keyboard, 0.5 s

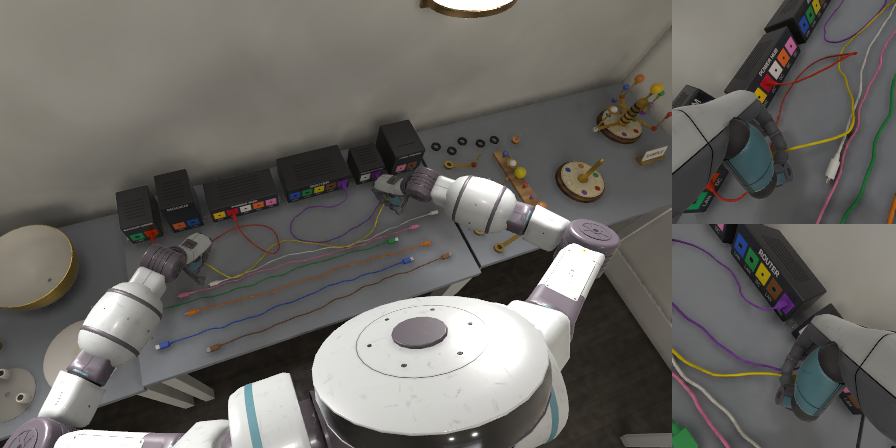R 259 1226 740, 12 99 1, -67 8 74, 0, tips 24 48 133, 27 68 136, 9 54 84. L -336 1225 499, -9 100 -3, -28 -5 -96, 0, tips 24 -47 133, 28 -67 135, 9 -55 85. Base. Camera 1269, 6 88 47, 100 -7 0

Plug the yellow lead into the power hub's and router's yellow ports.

R> a66 r4 s3 k1 q20 thumb 0 4 -2 index 1 -3 -2 middle 0 1 -2 L> d11 r3 w36 i1 e17 l1 middle 0 0 2
